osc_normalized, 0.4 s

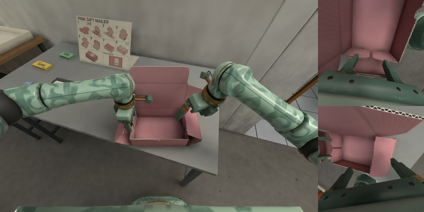R 426 -124 941, 11 30 -95, 35 -90 -24, 110. L 440 122 870, -1 0 -100, -100 8 1, 71. Base. Head 0 52. Camera 143 0 1356, 62 0 -79, 0 -100 0

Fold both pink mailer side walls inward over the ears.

[0.141, -0.138, -0.109, 0.153, 0.017, -0.556, -1.00, 0.000, 0.000, 0.000, 0.000, 0.000, 0.000, -0.30, 0.000, 0.000, 0.000, 0.000, 0.000]
